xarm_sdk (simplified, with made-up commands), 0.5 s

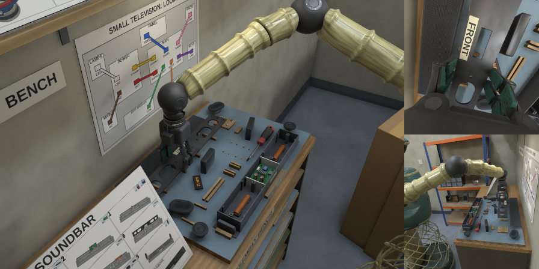R 876 -113 103, 0 0 -100, -94 33 0, 68. Base. Camera 631 727 897, 15 -77 -62, -98 -18 -1
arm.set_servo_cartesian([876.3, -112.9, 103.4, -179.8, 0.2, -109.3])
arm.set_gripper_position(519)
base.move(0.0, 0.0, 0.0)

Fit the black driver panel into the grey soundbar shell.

arm.set_servo_cartesian([782.5, -114.3, 111.5, -180.3, 0.1, -79.1])
arm.set_gripper_position(445)
base.move(0.1, 0.0, 0.0)
